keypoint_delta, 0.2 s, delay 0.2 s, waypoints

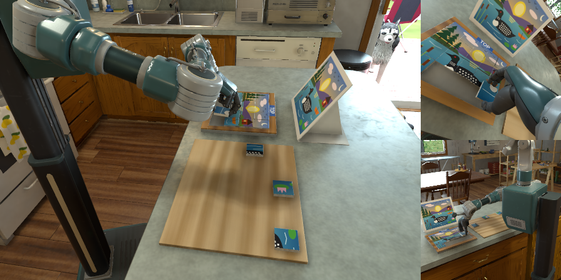R 31 484 856, -12 99 1, 98 12 -17, 46, tips 15 17 125, 24 77 126, 6 77 125, -10 42 57, -22 41 52. Base. Camera 1472, -1 58 81, 100 2 0

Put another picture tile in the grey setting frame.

R488500600518503499490497501t501508499i499496500m500496499r501500500l501499501 B500500500
